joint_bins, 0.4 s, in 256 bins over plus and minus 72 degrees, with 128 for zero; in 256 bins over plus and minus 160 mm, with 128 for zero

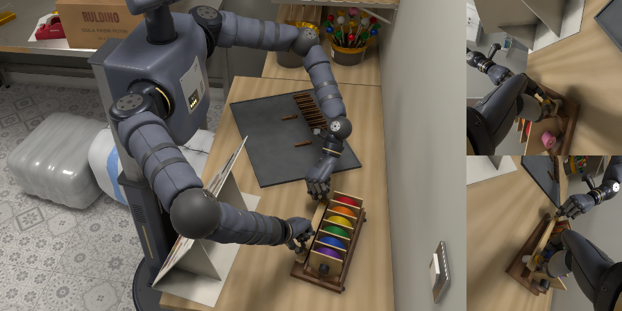R joints 96 46 -146 108 135 8 -93, 476 -175 82, 45 -1 -89, 2 100 0, 3, tips 12 33 124, 16 59 124, 6 43 70, -10 40 62, -21 40 56. L joints 73 30 -107 82 126 -40 -115, 496 27 76, 33 -29 -90, 67 75 0, 3, tips 18 -35 123, 16 -61 124, 7 -45 63, -10 -42 57, -22 -41 51. Torso joints 845. Base. Camera 569 -931 1170, -25 67 -69, 95 31 -4

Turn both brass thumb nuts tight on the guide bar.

129 127 127 128 129 129 128 0 128 128 128 128 128 128 128 128 128 128 129 127 128 128 128 123 129 136 128 120 124 132 0 128 127 129 128 129 128 128 128 128 128 128 128 128 128 128 128 128 128 128
